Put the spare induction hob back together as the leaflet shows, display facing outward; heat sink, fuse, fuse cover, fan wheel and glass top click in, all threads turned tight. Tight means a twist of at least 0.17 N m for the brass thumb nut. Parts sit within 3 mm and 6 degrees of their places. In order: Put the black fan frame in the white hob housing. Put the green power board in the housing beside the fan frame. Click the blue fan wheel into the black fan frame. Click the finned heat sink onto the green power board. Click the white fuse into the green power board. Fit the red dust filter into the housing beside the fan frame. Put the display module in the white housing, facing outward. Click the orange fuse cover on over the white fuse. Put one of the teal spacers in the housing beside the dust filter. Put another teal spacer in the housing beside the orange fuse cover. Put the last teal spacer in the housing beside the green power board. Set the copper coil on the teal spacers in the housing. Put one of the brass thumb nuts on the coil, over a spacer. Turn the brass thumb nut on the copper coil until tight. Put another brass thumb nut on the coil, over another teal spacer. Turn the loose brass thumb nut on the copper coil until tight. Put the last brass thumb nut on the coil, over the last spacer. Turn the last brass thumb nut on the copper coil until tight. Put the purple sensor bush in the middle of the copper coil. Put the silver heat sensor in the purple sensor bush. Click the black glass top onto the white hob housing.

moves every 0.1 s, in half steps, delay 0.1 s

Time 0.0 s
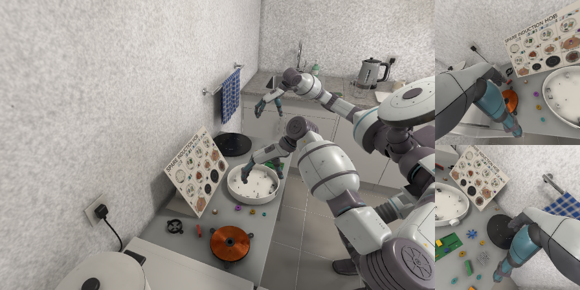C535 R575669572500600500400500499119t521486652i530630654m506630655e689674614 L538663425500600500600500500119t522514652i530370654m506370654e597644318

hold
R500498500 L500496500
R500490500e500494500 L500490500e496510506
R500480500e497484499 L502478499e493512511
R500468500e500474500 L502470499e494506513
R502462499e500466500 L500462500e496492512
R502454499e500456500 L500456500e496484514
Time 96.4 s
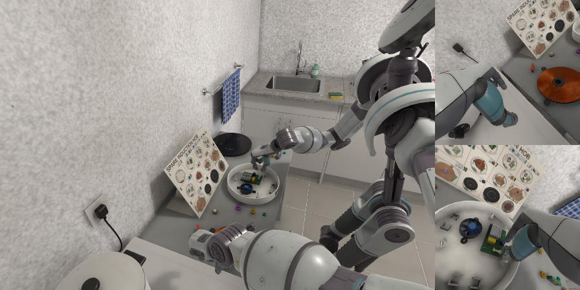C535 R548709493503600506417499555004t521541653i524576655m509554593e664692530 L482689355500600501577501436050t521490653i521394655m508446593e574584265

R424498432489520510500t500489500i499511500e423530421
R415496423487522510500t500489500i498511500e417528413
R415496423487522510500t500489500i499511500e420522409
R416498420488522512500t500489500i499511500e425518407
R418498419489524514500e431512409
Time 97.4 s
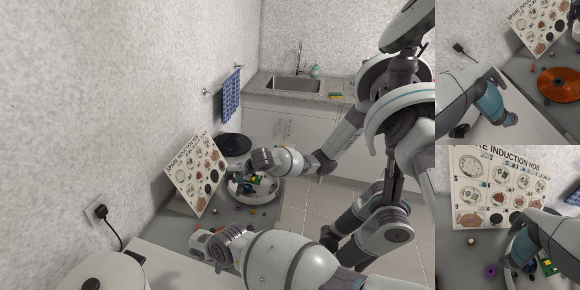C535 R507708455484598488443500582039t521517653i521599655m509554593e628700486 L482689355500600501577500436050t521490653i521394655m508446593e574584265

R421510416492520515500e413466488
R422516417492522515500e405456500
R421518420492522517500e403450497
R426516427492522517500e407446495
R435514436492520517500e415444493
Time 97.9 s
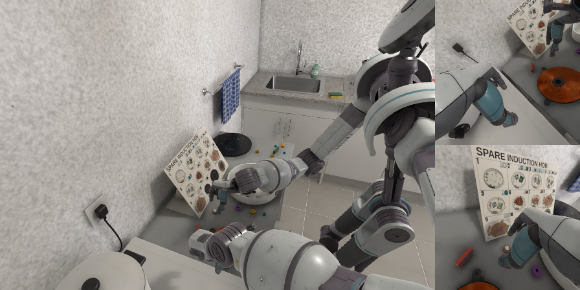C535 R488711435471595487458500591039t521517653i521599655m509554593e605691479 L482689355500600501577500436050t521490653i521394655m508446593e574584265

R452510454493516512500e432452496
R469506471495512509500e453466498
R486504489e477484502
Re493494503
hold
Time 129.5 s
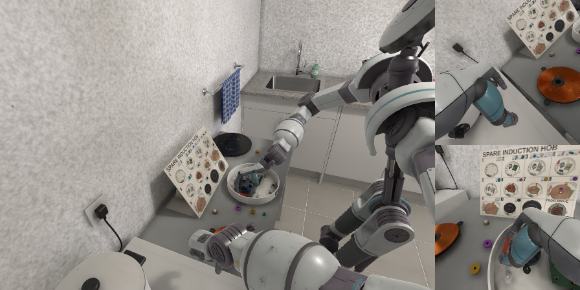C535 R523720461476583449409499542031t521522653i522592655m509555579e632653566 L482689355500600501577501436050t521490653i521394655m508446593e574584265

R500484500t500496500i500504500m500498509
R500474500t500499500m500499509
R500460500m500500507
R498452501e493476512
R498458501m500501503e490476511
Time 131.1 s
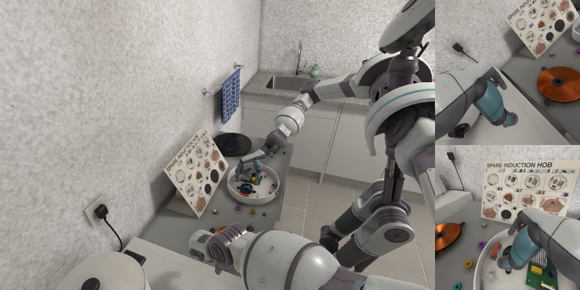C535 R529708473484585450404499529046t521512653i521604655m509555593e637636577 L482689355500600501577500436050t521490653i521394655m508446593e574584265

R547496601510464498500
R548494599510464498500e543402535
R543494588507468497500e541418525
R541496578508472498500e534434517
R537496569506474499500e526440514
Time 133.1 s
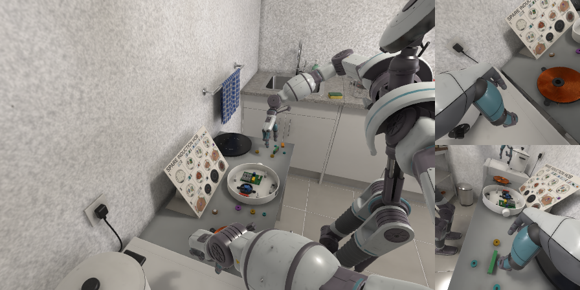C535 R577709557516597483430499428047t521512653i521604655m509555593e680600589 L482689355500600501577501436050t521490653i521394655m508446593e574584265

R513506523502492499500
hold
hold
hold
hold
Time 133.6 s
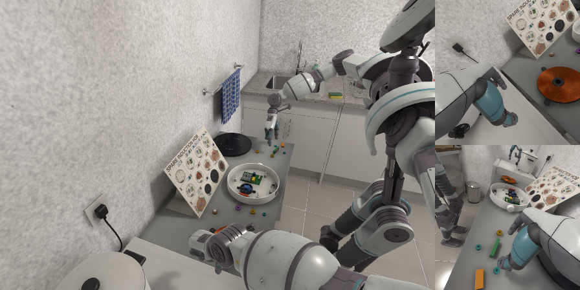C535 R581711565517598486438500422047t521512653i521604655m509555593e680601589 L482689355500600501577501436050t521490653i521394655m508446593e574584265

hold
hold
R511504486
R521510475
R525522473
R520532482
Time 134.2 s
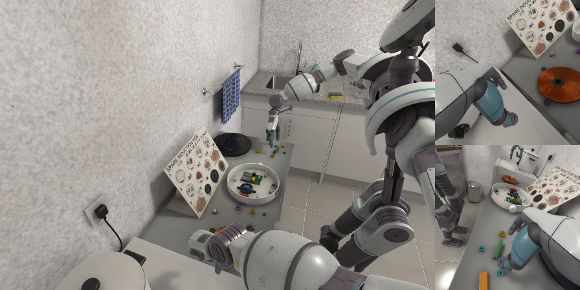C535 R584712562517598486438500422047t521512653i521604655m509555593e682601589 L482689355500600501577500436050t521490653i521394655m508446593e574584265

R511542490
R503542496
R500534500
R500522500
R502510499
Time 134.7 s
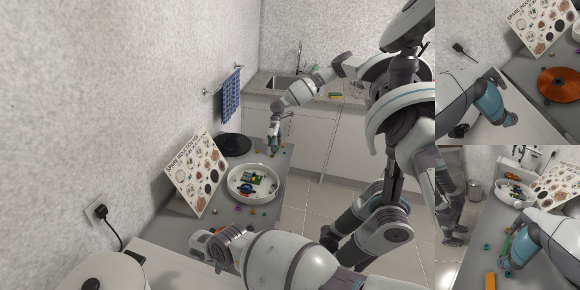C535 R586722560517598486437500422047t521512653i521604655m509555593e680604589 L482689355500600501577500436050t521490653i521394655m508446593e574584265

hold
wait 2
Rt500503500i500499500
Rt500506500i500496500
Rt500506500
Rt500505500i500496500
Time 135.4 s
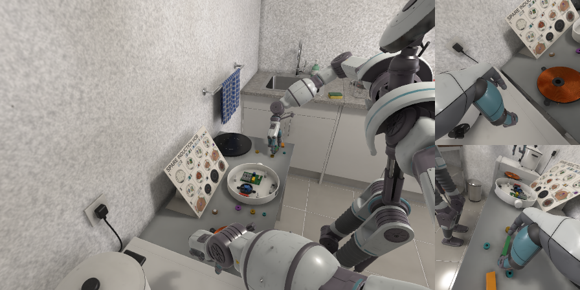C535 R586722560517598486437500422044t521515653i521603655m509555593e680604589 L482689355500600501577500436050t521490653i521394655m508446593e574584265

Rt500504500i500495500
Rt500503500
Rt500503500i500495500
hold
Rt501509499i501490499m500500497
Rt501516498i502485498m500499496
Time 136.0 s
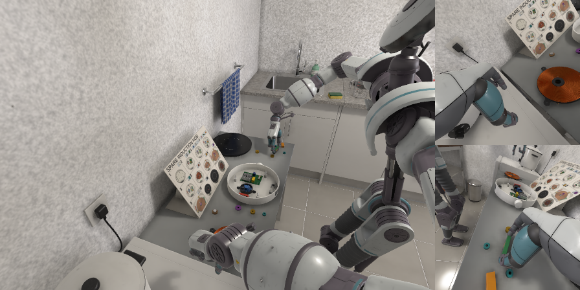C535 R586722560517598486437500422036t521519654i521597655m509555592e680604589 L482689355500600501577500436050t521490653i521394655m508446593e574584265

Rt501516497i502485497m500500496
Rt501518497i502482497m500500496
Rm500500496
Rm500500496
Rm500500496
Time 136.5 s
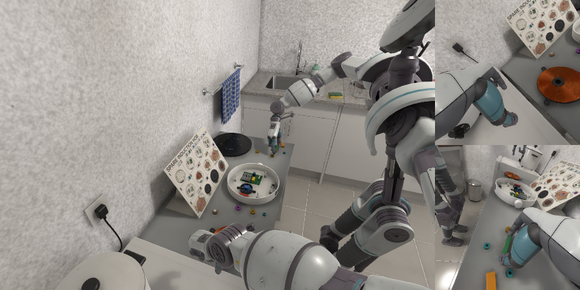C535 R586722560517598486437500422034t521521653i521595654m509554585e680604589 L482689355500600501577500436050t521490653i521394655m508446593e574584265

hold
R500496500m500500496
R500492500
R500486500
R499480498m500501498
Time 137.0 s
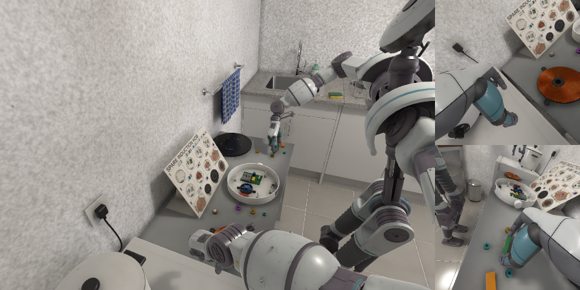C535 R586721560517598486437500422034t521521653i521595654m509554580e680604589 L482689355500600501577501436050t521490653i521394655m508446593e574584265

R497470499
R497460499
R497458493
R495464480500498500500e505482502
R490478456500496500500
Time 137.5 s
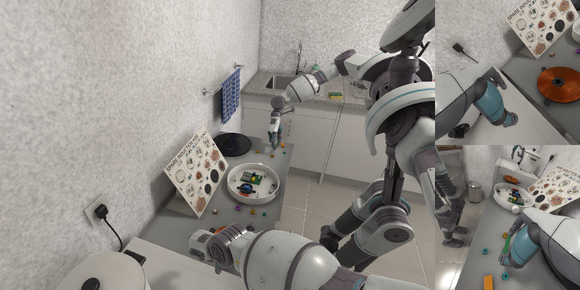C535 R585713559517598487438500422034t521521653i521595654m509555578e684601589 L482689355500600501577501436050t521490653i521394655m508446593e574584265

R481488432500494500500
R475490410500492500500
R472486398500490500500
R472482394500490500500
R471480392500492500500e451506503
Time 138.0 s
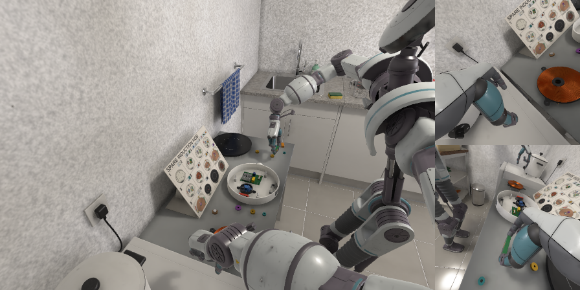C535 R580709539518598489443501418034t521521653i521595654m509555578e679601590 L482689355500600501577500436050t521490653i521394655m508446593e574584265

R471482392498492501500e446506503
R471482392498492501500e441510501
R475488390498492501500e433516498
R473488391500492500500
R473494391500490500500
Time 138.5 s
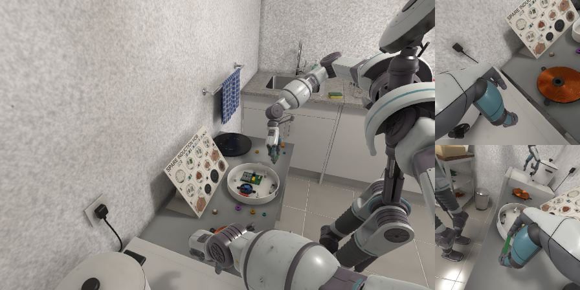C535 R574705514519598490448501414034t521521653i521595654m509555578e664604590 L482689355500600501577500436050t521490653i521394655m508446593e574584265

R471496390498490501500
R470498393498490501500e406520484
R468498398498492501500e405516481
R468496409499492503500e413514479
R475500423501494502500e425516477
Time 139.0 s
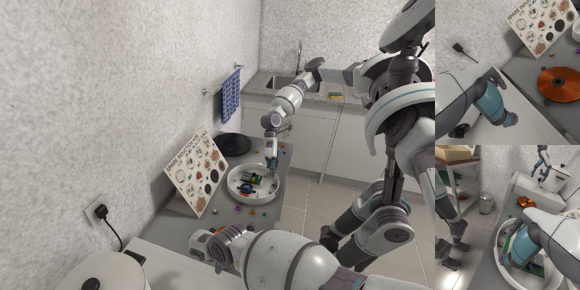C535 R565704484520598492456501410034t521521653i521595654m509555578e641609587 L482689355500600501577500436050t521490653i521394655m508446593e574584265

R480510443500496500500e444516480
R486520460498498501500e458518482
R492536479498498501500
R498548492
R497540499
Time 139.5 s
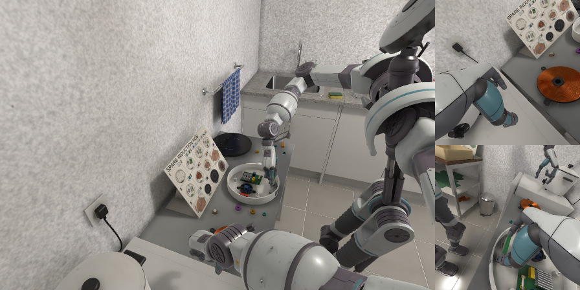C535 R562708473521598493459502409034t521521653i521595654m509555578e626614582 L482690355500600501577500436050t521490653i521394655m508446593e574584265

R500528500
R500514500
hold
hold
hold
hold
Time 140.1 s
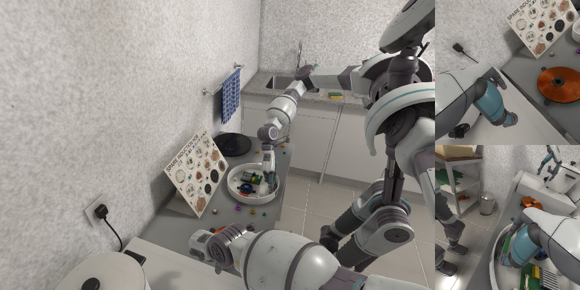C535 R561715472520598492459501409034t521521653i521595654m509555578e626618580 L482689355500600501577500436050t521490653i521394655m508446593e574584265

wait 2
R501502502495498503500
R503506501485498505500
R504508503481498507500
R502506504
R499504503
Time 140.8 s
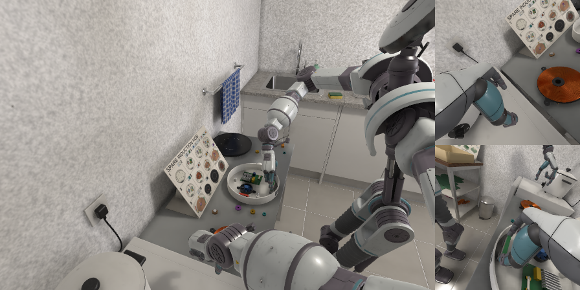C535 R562716472518597485461493408034t521521653i521595654m509555578e630620581 L482689355500600501577500436050t521490653i521394655m508446593e574584265

R499506498
R499506498
R500506500
R501504502
R502504504
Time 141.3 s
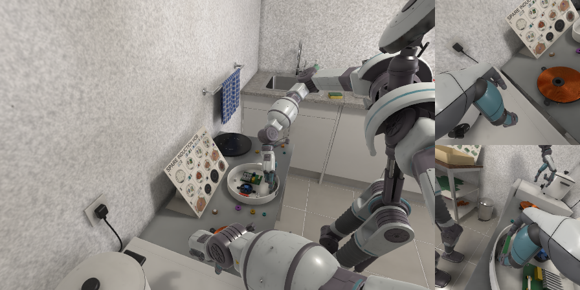C535 R561717472517597483461491408034t521521653i521595654m509555578e631622581 L482689355500600501577500436050t521490653i521394655m508446593e574584265

R501502502504500498500
R499502498507500497500
R497504495510500498500
R497506495512500497500e468486493
R497506495509500496500
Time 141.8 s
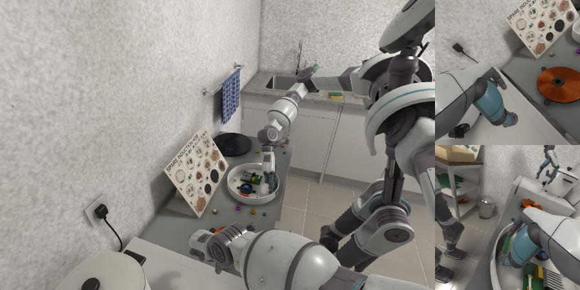C535 R562718473518597487461495408034t521521653i521595654m509555578e628621580 L482689355500600501577500436050t521490653i521394655m508446593e574584265

R498506496
R500510500
R500508500
R500506500
R500506500
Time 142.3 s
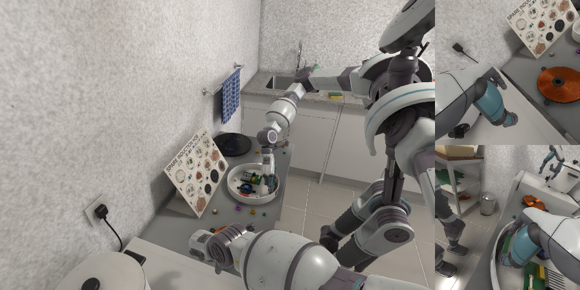C535 R561720472520598491461500408034t521521653i521595654m509555578e625620579 L482689355500600501577500436050t521490653i521394655m508446593e574584265

R500508500
R500508500
R500500500
hold
hold
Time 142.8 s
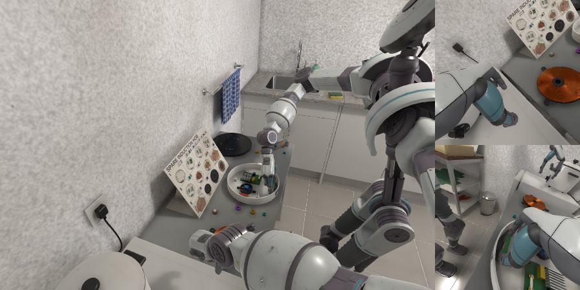C535 R561720472520598491461500408034t522521653i521595654m509555578e624620579 L482689355500600501577500436050t521490653i521394655m508446593e574584265

hold
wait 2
R500500500t500512499i502488499
R500498500t500504500i500496500
Rt500499500i500501500
hold
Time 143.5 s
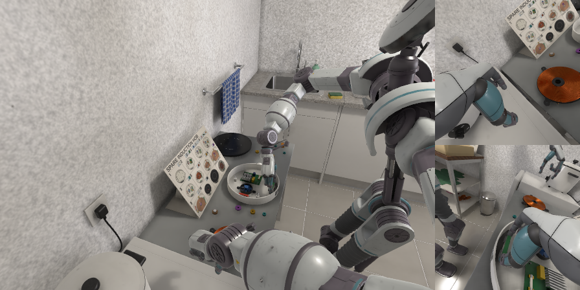C535 R561720472520598491461500408035t521520653i521596655m509555578e625620579 L482689355500600501577500436050t521490653i521394655m508446593e574584265

Rt500499500
Ri500501500
R500498500t500497500i500503500
R500494500t500495500i500505500m500499505
R500484500t500496500m500498509
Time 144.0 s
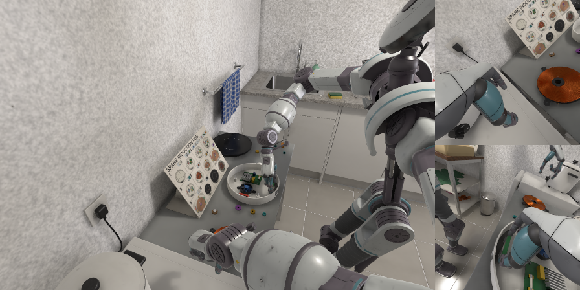C535 R561720472520598491461500408039t521518653i521599655m509555578e625620579 L482689355500600501577501436050t521490653i521394655m508446593e574584265

R500474500i500501500m500498509
R500458500m500500508
R500450500m500501506
R500456500
R502472499
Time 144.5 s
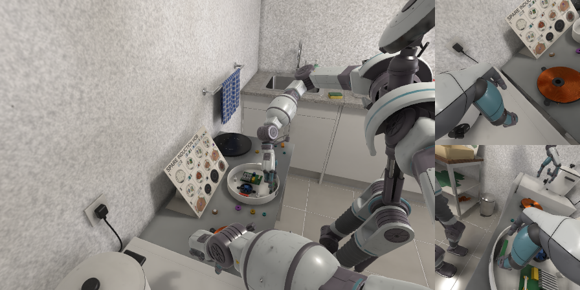C535 R561712472520598491461500408043t522514653i521602655m509554591e626617581 L482689355500600501577501436050t521490653i521394655m508446593e574584265

R500486500
hold
hold
hold
Ri500502500
Rt500494501i500508501
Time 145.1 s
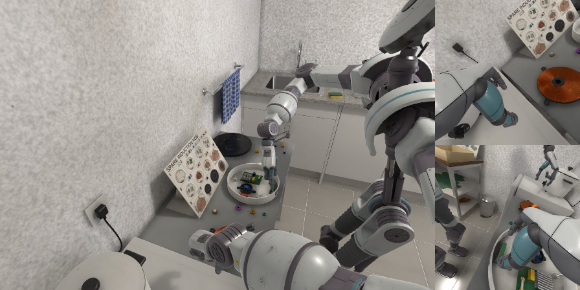C535 R561708472520598491461500408044t522514653i521602655m509554592e627615581 L482689355500600501577500436050t521490653i521394655m508446593e574584265

Rt500484501i500518501
Rt500477499i500522498
Rt500480498i501517497
hold
hold
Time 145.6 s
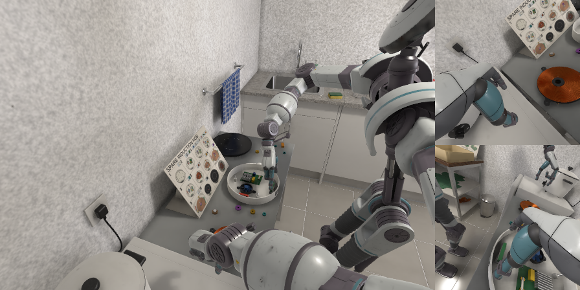C535 R561708472520598491461500408078t521491653i521623655m509554592e627615581 L482689355500600501577500436050t521490653i521394655m508446593e574584265

hold
hold
R508500521501498502500t500505501i500499500e512488507
R516502543t500508501i500496501
R527504571502496504500t500510501i500493501
R536506591503496505500t500510500i500494500
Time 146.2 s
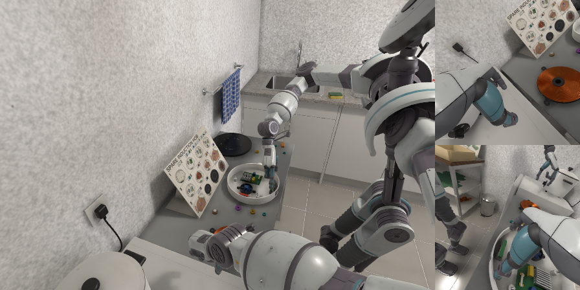C535 R562708475519598492461500408080t522490653i522625654m509554592e630613583 L482689355500600501577500436050t521490653i521394655m508446593e574584265

R539506603503494505500t500510500i500494499e591478524
R540506605503494505500t499511500i499497498e589474520
R538506606503494505500t500510500e585476516
R540508605504494505500t500510496i499496499e586480513
R538506606504494505500t502510489i500493500e579480509
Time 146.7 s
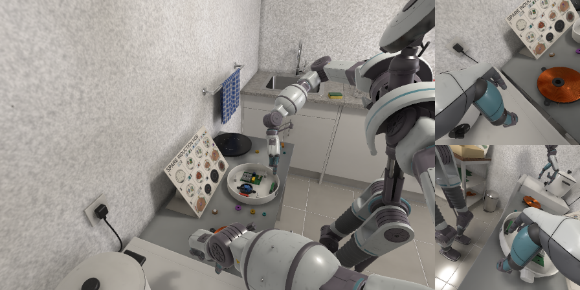C535 R571709499514599494466499406056t521507653i522612655m509554592e653608589 L482689355500600501577501436050t521490653i521394655m508446593e574584265

R537504608504494505500t502510484i500490495e575478505
R541508607504494503500t502507487i502490490e570480503
R540508605502494504500t501505491i502491485e566480500
R540508605503494505500i503492486e561482498
R538504606504496505500t500504497i499500503e558480497
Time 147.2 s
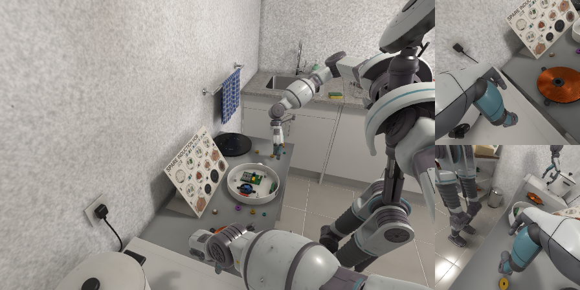C535 R583711529509600497471499404032t524523636i523597644m509554592e673603590 L482689355500600501577500436050t521490653i521394655m508446593e574584265

R540508605504496505500t500500499i500501500e551484496
R540508605503494505500t500500499i501497495e544486495
R539506607503494505500t500500503i501496497m500500499e540486495
R540506605502494504500t500505500i501494498m500500496e533488495
R536508596504494503500t500500499i500500498m500500501e527490496
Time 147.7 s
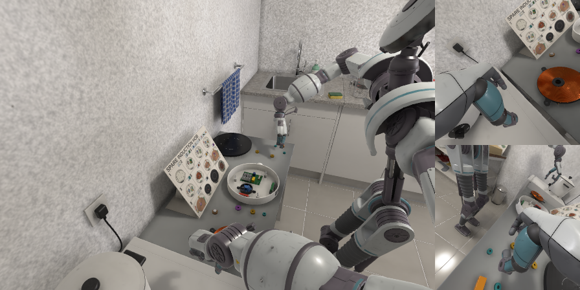C535 R592712556503600499476499403027t524525634i524592637m509554592e686599589 L482689355500600501577501436050t521490653i521394655m508446593e574584265

R530506583504496503500t500499500i500500499m500500501
R522502561504498503500t500504498i501495496m500500498
R514502540503498501500t500499500i500501499m500500501
R507500519
hold
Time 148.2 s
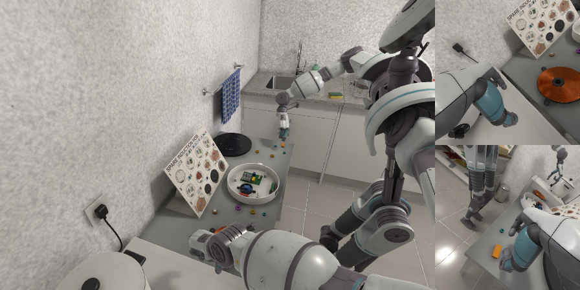C535 R599714575500600500479500402021t524529633i525587634m509554590e691597588 L482689355500600501577501436050t521490653i521394655m508446593e574584265

R500502500500500500500
Rt500499500
hold
hold
hold
R502516499
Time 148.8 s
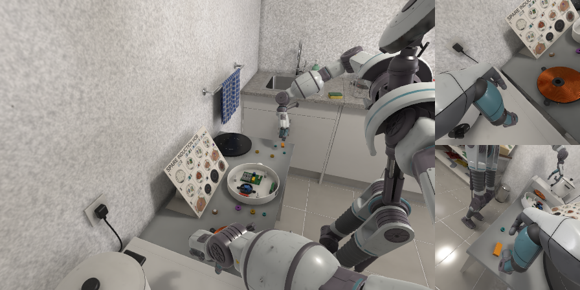C535 R600714576500600500479500402027t524525633i525591635m509554593e691597588 L482689355500600501577500436050t521490653i521394655m508446593e574584265

R502534499
R504546498
R500548500500502500500
R500544500
R501536497
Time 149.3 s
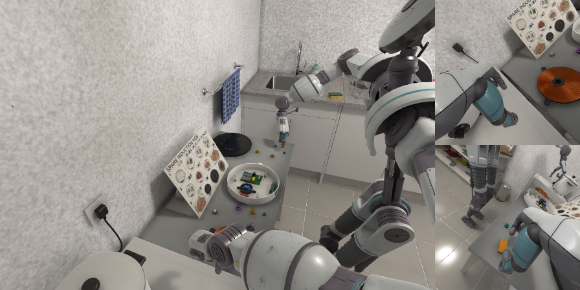C535 R600723576500600500478500402027t524525633i525591635m509554593e688600588 L482689355500600501577500436050t521490653i521394655m508446593e574584265

R502524499
R500516500
hold
R500502500
hold
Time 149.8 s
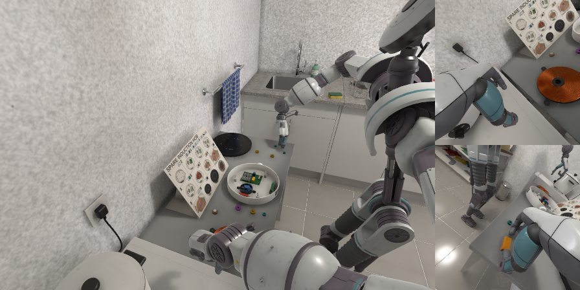C535 R600728575500600500478500402027t524525633i525591635m509554593e685603588 L482689355500600501577501436050t521490653i521394655m508446593e574584265

hold
Rt500502500i500498500
Rt500505500i501495500
Ri501495500
Rt500504500i501495500
Ri500495500
Rt500502500i500495500
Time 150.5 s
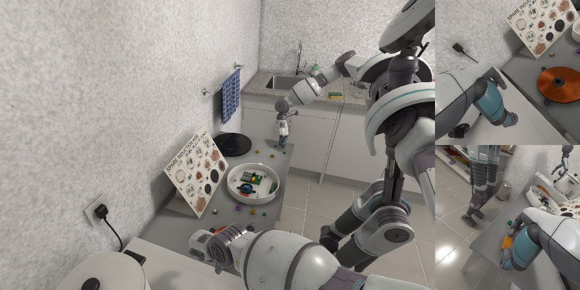C535 R600728576500600500478500402019t524530633i526585635m509554593e685603588 L482689355500600501577500436050t521490653i521394655m508446593e574584265

Rt500498500i500499500
Rt500501499i500498499m500500499
Rt501504498i501496498m500499496
Rt501505498i501495497
Rm500500496
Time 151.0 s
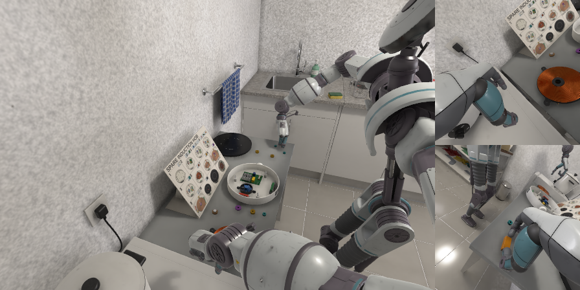C535 R600728576500600500478500402018t525530633i526584636m509554590e685603588 L482689355500600501577500436050t521490653i521394655m508446593e574584265

Rt499506498i501492497m500500496
Rm500500496
Rm500500496
hold
Rt500506498m500500496
